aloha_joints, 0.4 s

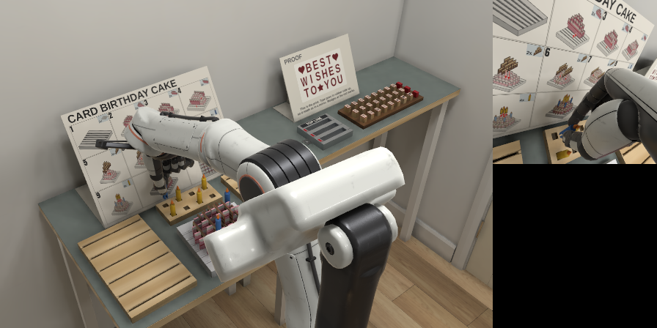R joints -2 18 96 -50 51 53, 714 -49 95, 1 1 -100, 75 -66 0, 0, tips 21 51 176, 23 81 178, 9 62 95, -14 57 84, -30 58 76. Torso joints 349. Base. Camera -234 387 973, 63 -46 -62, -59 -81 0
[-0.038, 0.308, 1.675, -0.870, 0.881, 0.922, 0.00, 0.021, 0.051, 0.176, 0.023, 0.081, 0.178, 0.009, 0.062, 0.095, -0.014, 0.057, 0.084, -0.030, 0.058, 0.076, 0.349, 0.000, 0.000, 0.000]

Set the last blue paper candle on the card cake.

[-0.014, 0.080, 1.823, -0.837, 0.967, 0.825, 0.00, 0.022, 0.060, 0.174, 0.024, 0.074, 0.176, 0.009, 0.063, 0.090, -0.014, 0.058, 0.081, -0.030, 0.059, 0.073, 0.349, 0.000, 0.000, 0.000]
